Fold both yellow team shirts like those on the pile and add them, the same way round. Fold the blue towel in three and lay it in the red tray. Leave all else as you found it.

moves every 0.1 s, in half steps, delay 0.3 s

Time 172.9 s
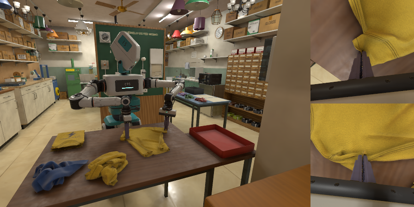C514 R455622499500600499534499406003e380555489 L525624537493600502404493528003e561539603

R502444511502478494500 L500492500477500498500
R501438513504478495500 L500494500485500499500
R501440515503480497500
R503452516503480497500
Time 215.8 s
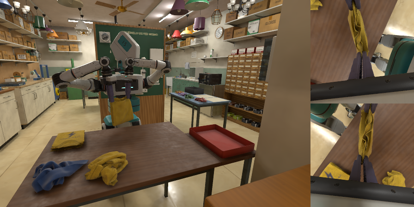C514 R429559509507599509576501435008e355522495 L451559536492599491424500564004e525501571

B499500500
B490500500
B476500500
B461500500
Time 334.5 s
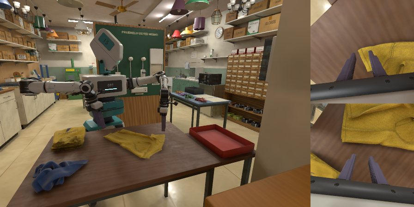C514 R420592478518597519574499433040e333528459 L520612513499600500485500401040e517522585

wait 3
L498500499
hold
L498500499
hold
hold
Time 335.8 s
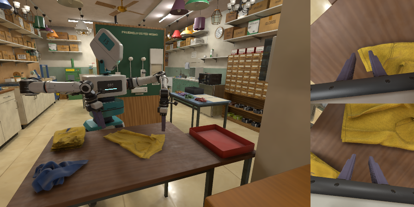C514 R420592478518597519574499433040e333528459 L519613513500600500489500401040e517522585

L489536502500488500500
L490530503500488500500
L495522502500488500500
L497510501500492500500
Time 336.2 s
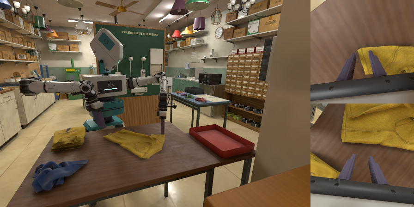C514 R420592478518597519574499433040e333527459 L517621514500600500500500400040e517524583

hold
hold
L501504498500500500492
L500504496500500500487
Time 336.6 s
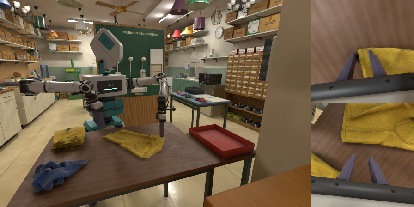C514 R420592478518597519574499433040e333527459 L516624514500600500506500400040e517525583

L500502494
L500502494502500501481
L500504496
L500504494500500500490
L500504494500500500490
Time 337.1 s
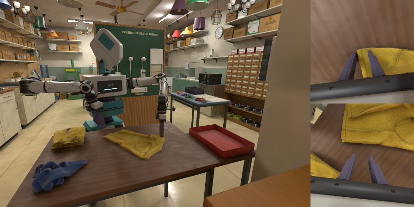C514 R420592478518597519574499433040e333528459 L516624513500600499507499400021e517526582

L500504494500500500497
L500504494
L500504494500500500497
L500504494
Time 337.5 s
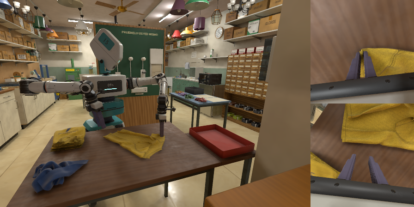C514 R420592478518597519574499433040e333527459 L516624512500600500507500400006e517526580

L500504494
hold
hold
hold
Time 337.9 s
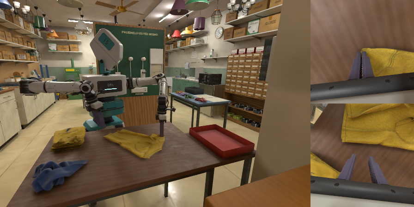C514 R420592478518597519574499433040e333527459 L516624510500600500507500400003e516527579

L501504498
hold
L501504498
hold
hold
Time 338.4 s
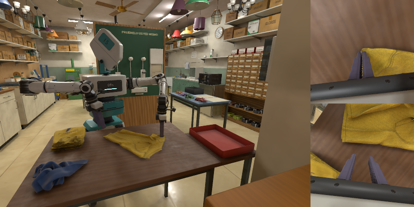C514 R420592478518597519574499433040e333527459 L516624510500600500507499400003e516527579

L501498498500508500500
L501490496501516498500
L503480493501520498500
L504470491501520498500
L504464491501518498500
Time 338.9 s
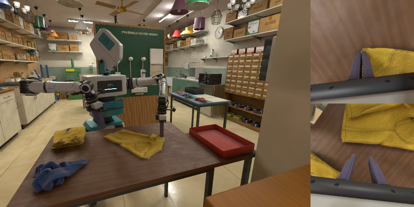C514 R420592478518597519574499433040e333528459 L516623510501600500502500400003e516526579

L502462488499518497500
L503462486499518497500e493480495
L502464484501520498500e490480492
L496464477501524498500
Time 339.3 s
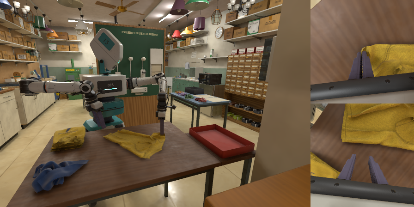C514 R420592478518597519574499433040e333527459 L517616507502600499487499401003e515524579

L487462467498528499500
L478462457496530499500
L466464449496532499500
L463472445496532499500
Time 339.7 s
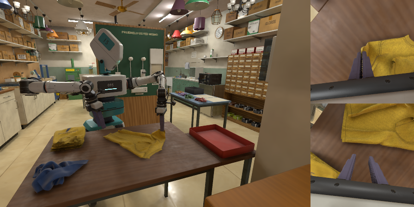C514 R420592478518597519574499433040e333528459 L516608502503600498470499405003e513521576

L461482445496530500500
L461492449496530500500e474502460
L461500451496532500500
L461502451496532500500
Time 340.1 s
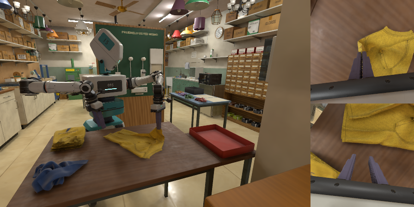C514 R420592478518597519574499433040e333528459 L508602491503600495448497414003e509521568

L461506451496532500500
L459508455496532500500
L460508457496532500500
L462516460497530501500
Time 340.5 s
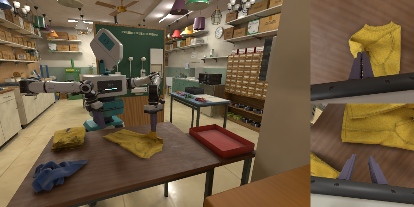C514 R420592478518597519574499433040e333528459 L499602480500600492429495429003e503523560

L462524460497526501500
L461536462496524500500e468524467
L463538463496524500500
L472532472497524501500
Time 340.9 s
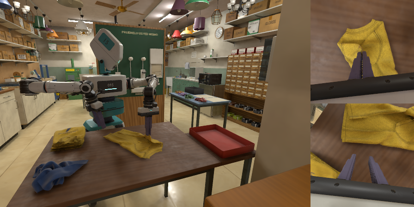C514 R420592478518597519574499433040e333528459 L491606471497600490415493447003e496528552

L481524482498522499500
L491512490498514499500
hold
hold
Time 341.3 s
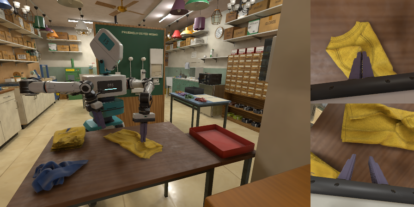C514 R420592478518597519574499433040e333528459 L484613465495599489408492463003e490534547

hold
hold
hold
L502500501
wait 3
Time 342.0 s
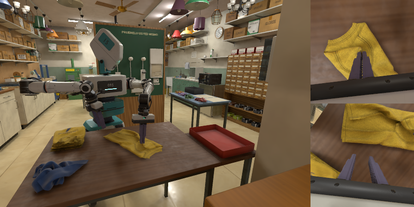C514 R420592478518597519574499433040e333528459 L484613465495599489407491465003e489534546

L500508496500502500500
L496516492500504500500
L492524486
L491528484498504499500
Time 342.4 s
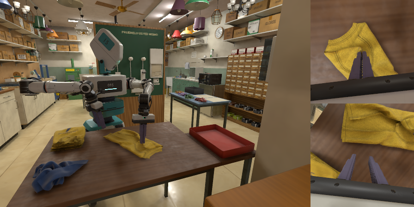C514 R420592478518597519574499433040e333528459 L484613464495599489407491465003e489535546

L493526485
L493520489500502500510
L492510493500502500506
L491504495500502500512
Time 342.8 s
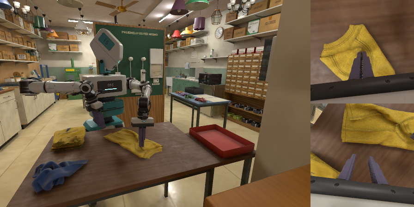C514 R420592478518597519574499433040e333528459 L483619461495599489406491468003e484540543

L493500495
L494500498500500500515
L494500498
L493498497500500500515
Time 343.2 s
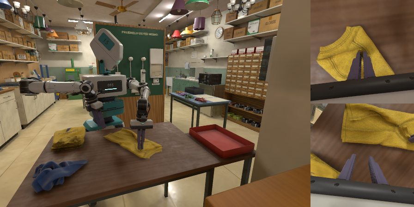C514 R420592478518597519574499433040e333528459 L481620460494599489405491469010e482541542

L487498495
L481498493
L481496493
L485492494500500500503
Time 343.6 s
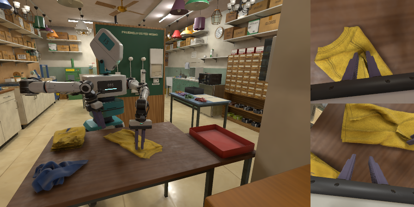C514 R420592478518597519574499433040e333528459 L480620460494599489405491469023e481541541

L493478497
L498462499
L502444501
L502436501500500500504e506458507
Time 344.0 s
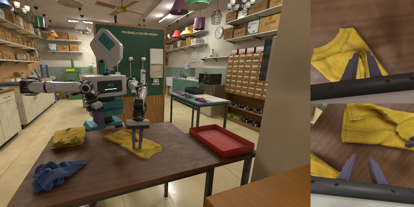C514 R420592478518597519574499433040e333528459 L476618458494599489405491469026e478540540

L501444503e504462506
L501460503
L502480501
hold
